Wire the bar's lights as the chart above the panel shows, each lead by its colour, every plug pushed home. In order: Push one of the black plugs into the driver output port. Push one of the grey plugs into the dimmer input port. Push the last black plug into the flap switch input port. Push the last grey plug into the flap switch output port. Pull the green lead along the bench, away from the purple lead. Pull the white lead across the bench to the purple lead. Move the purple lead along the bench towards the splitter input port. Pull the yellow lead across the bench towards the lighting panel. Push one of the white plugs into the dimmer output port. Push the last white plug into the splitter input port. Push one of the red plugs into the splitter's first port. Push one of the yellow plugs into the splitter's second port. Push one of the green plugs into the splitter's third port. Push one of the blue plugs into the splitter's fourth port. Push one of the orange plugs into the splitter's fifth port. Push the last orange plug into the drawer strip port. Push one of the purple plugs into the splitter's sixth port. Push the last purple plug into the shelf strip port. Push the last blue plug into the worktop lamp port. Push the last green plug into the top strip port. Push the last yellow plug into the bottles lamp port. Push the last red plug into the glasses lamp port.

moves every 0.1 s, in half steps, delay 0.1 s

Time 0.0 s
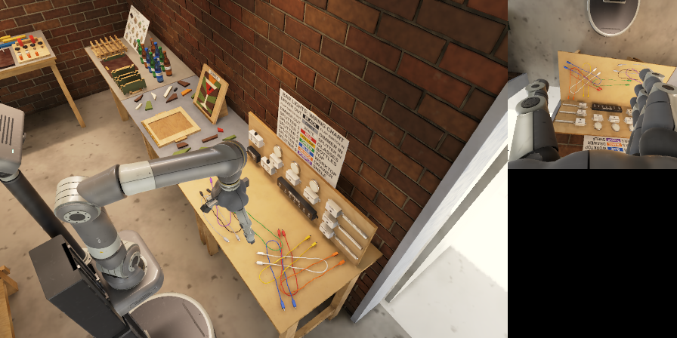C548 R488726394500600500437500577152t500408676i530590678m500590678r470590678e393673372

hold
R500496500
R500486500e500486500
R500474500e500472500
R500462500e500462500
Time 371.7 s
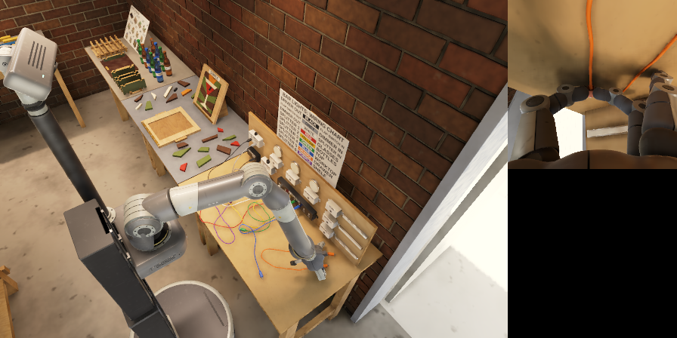C548 R583862419544589514489489599006t500482658i530608670m500511659r470602673e505715423

Rt500496500i500503498m500504500
R501502502498500499500i500501500
Ri500498502
Ri500493504
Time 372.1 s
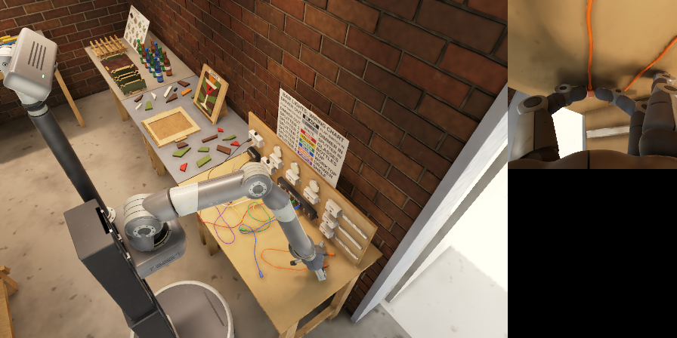C548 R583862419544589514489490599013t500478658i530611669m500515659r470603673e505715424

R506502500i500497502
R511502499i500499501
hold
Ri500497502
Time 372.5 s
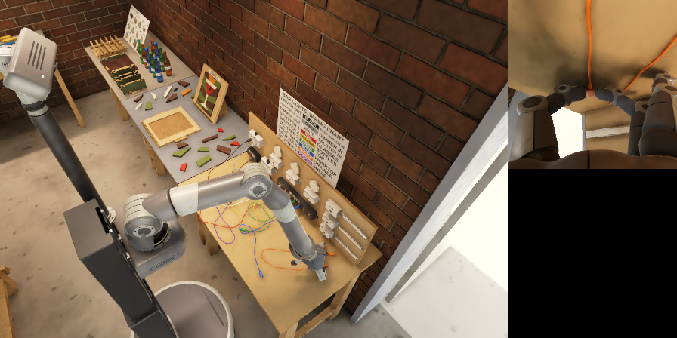C548 R585862419544589514489490599014t500478658i530610669m500515659r470603673e506715423

Ri500494504
Rt500506500i500514489m500496501r500522484
Ri500515488
R502502501t500506500m500496501
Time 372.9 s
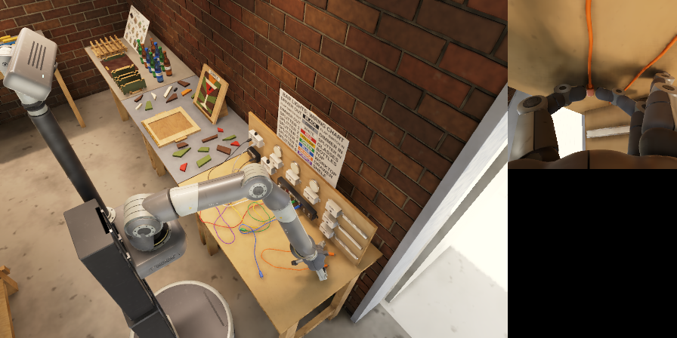C548 R584862419544589514489490599010t500480658i530615665m500514660r470614665e506716423

Rt500500499m500499500
Rt500502498i500501499m500495497r500500501
Ri500498501r500496503
Rt500503498i500497502m500494497r500495505
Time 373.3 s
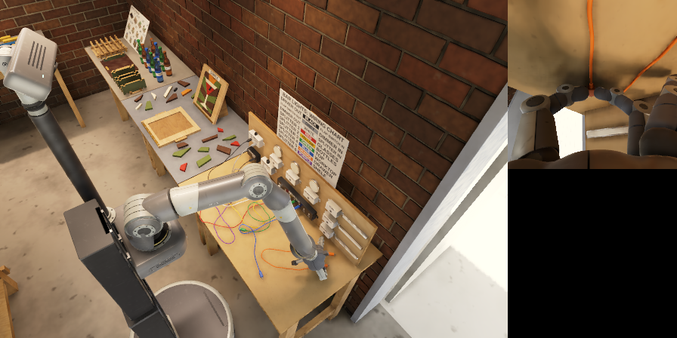C548 R585862419544589514489490599006t500482658i530623658m500512660r470624658e506716423

Ri500496503r500495504
Rt500504498i500495504m500493497r500495504
Ri500495504r500499501
Rt500505498i500495504m500492496r500503497
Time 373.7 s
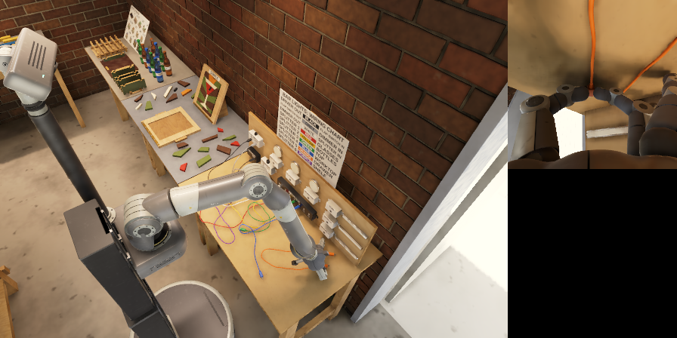C548 R585862419544589514489490599006t500482658i530618662m500512660r470614666e506716423

R500490500
R500472500t500506497i500497503m500490495r500501499
R498452499500498500500t500507497i500497502r500495504
R498436501499496498500i500496503m500489494r500492506
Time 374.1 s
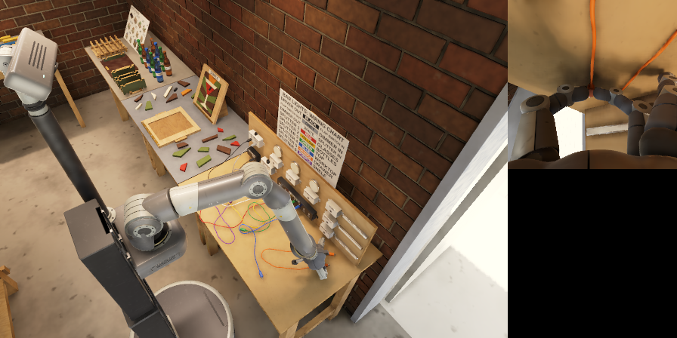C548 R585858419544589514489490599005t500482658i530615665m500511660r470618663e505710423

R494420500496490493500t500508496m500488493r500492506
R489404503495482486500i500494504m500487493r500494504
R485390502495476480500t500509495i500494504m500486492r500495503
R483382502494470474500i500495503r500496502
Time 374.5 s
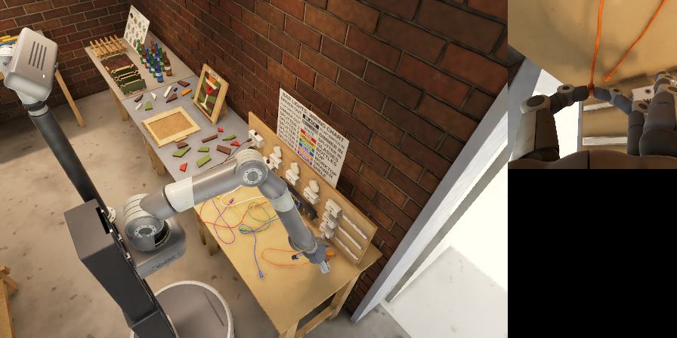C548 R583839419550585516478494597005t500483658i530609669m500511660r470608670e498694428

R481376501495466472500t500510495i500497502m500485491r500496502
R482376499495464472500t500510494m500484490r500497502
R484376498497462470500t500511494i500499500m500483490r500497501
R484376498502462469500i500501499m500483489
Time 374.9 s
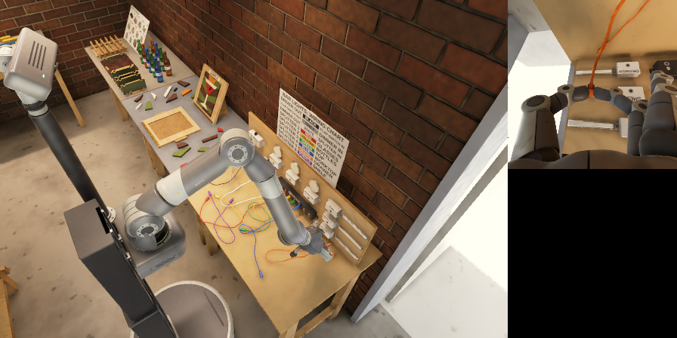C548 R579812420561574527454506589005t500483658i530605672m500511660r470604672e487677428

R484374500504460470500t500512493i500501499m500482489r500500499e461436459
R484374500506460470500i500499500m500481488r500501499e465442454
R484376498507460473500i500498501r500501500e467448444
R486376498509458471500t500513492i500498501m500480487r500500501e471456439
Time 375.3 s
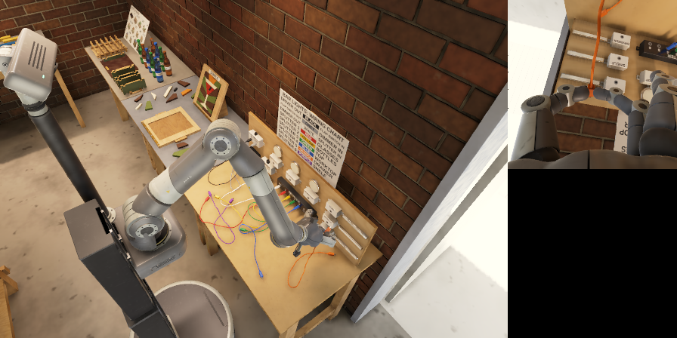C548 R575784421566559547433517572005t500483659i530604672m500511660r470603672e478663419

R486376496511456472500e477466438
R488376497513456474500t500514491i500498501m500479486r500498501
R488376499515454475500
R488376499517454475500t500515491i500497502m500477485r500498501
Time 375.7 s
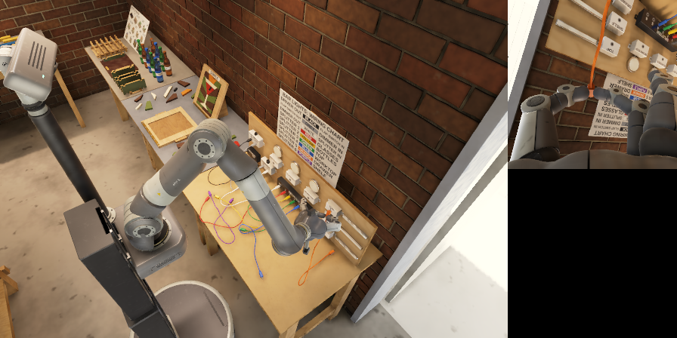C548 R572756421557542570418527550005t500483659i530602673m500511660r470602673e473656407

R488374497519454476500i500497502m500477484r500498501
R488374497518452478500
R490376499520452478500t500516489i500498501m500476483r500497501
R490376499522452479500
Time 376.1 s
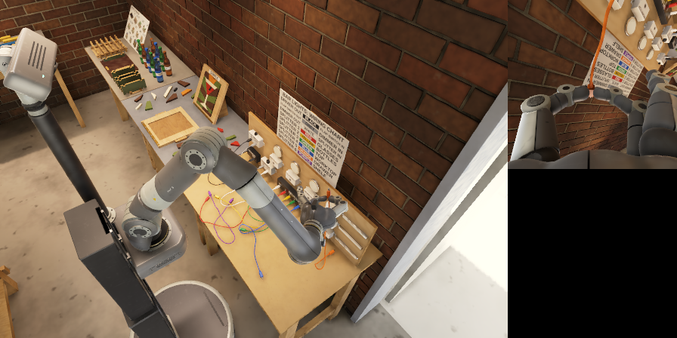C548 R569728421535524590411537525005t500483659i530599674m500511660r470600674e473655395

R492378500523452481500t500517489i500498501m500474482r500497501
R492382500523452483500
R494398500522458487500i500497501r500498501
R496426499517470492500
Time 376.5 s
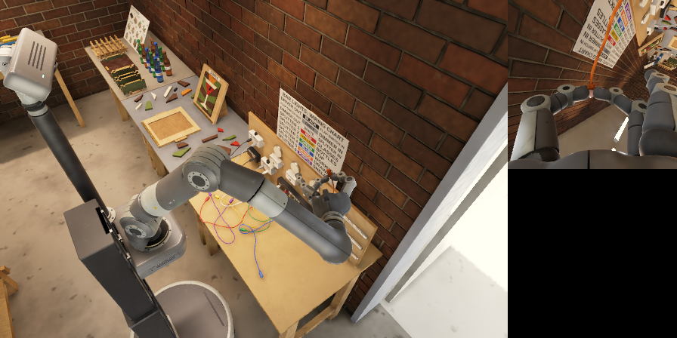C548 R566701422504507600412547500005t500483659i530598675m500511660r470596675e477661382

R498456499512482495500
R498482499
Rt500516490i500499500m500476484r500498501
R500498500502498499500t500512492i500496501m500481488r500496502
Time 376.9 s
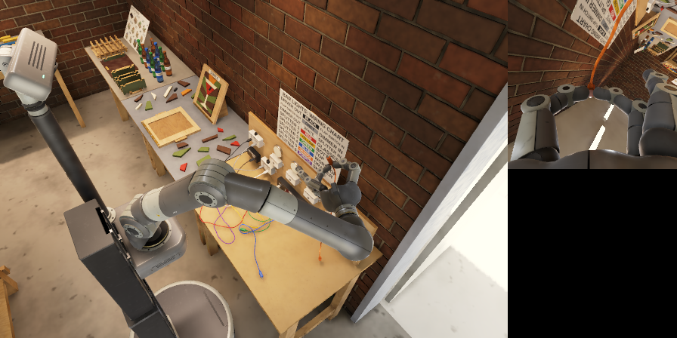C548 R565693422493501600413550494005t500483659i530595676m500511660r470595676e479664378

Rt500509494i500495502m500486492r500495502
Rt500508495i500498501m500487493r500498501
Ri500501500r500501500
Rr500502499
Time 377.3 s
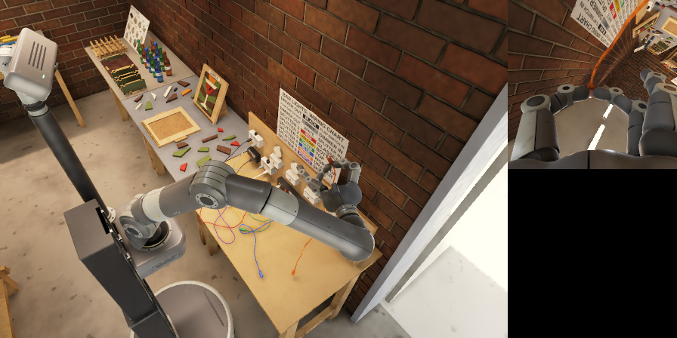C548 R565693422492500600414550493005t500483659i530591677m500511661r470592678e479665377

hold
hold
Ri500501499m500487492r500501499
hold
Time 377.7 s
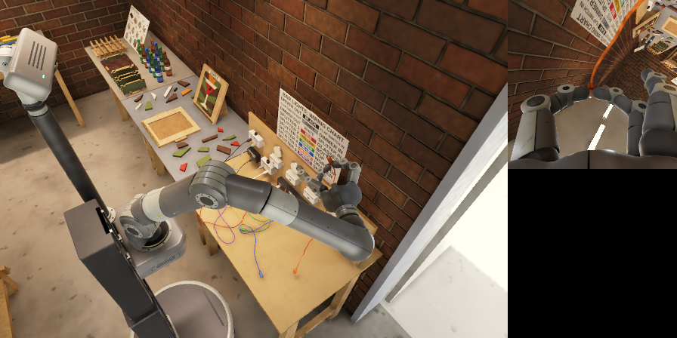C548 R565693422492500600414550493005t500483659i530593677m500511661r470593677e479665377

hold
hold
hold
hold
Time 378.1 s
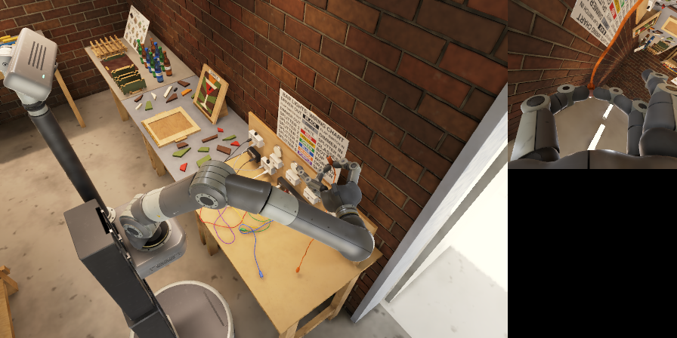C548 R565693422492500600414550493005t500483659i530594676m500511661r470594676e479665377

hold
hold
hold
hold
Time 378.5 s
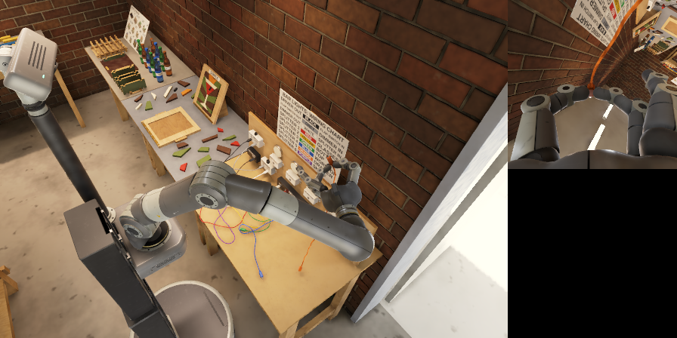C548 R565693422492500600414550493005t500483659i530594676m500511661r470594676e479665377

hold
hold
hold
hold
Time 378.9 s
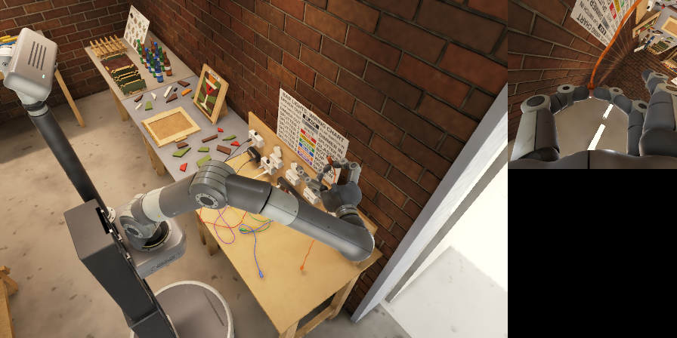C548 R565693422492500600414550493005t500483659i530594676m500511661r470594676e479665377

hold
hold
hold
hold
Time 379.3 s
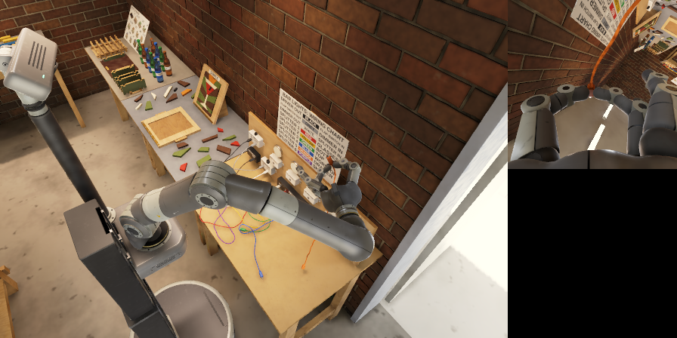C548 R565693422492500600414550493005t500483659i530594676m500511661r470594676e479665377

hold
hold
hold
hold
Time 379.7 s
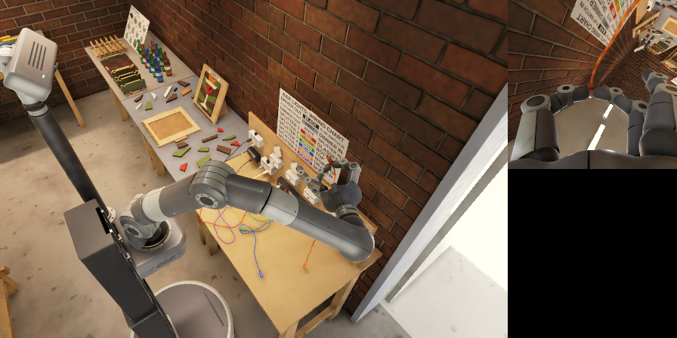C548 R565693422492500600414550493005t500483659i530594676m500511661r470594676e479665377

hold
hold
hold
hold
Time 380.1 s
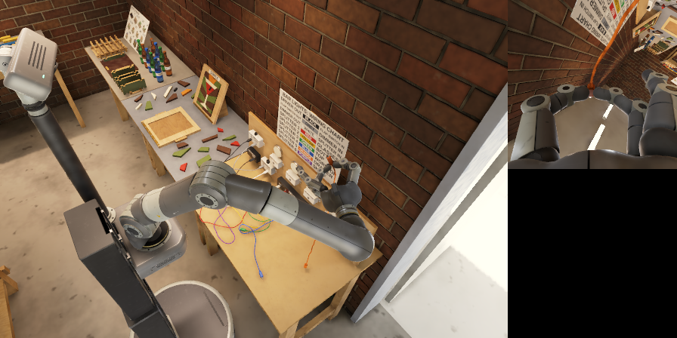C548 R565693422492500600414550493005t500483659i530594676m500511661r470594676e479665377

hold
hold
hold
hold
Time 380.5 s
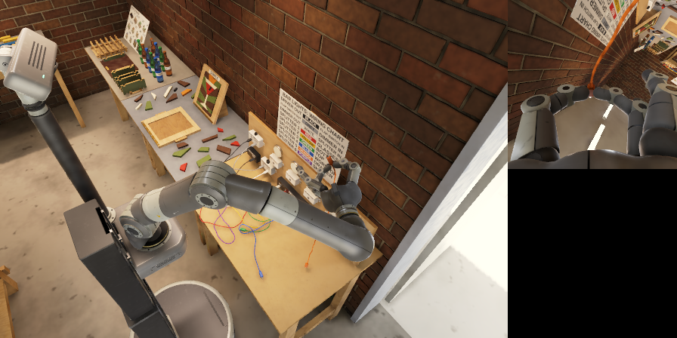C548 R565693422492500600414550493005t500483659i530594676m500511661r470594676e479665377

hold
hold
hold
hold
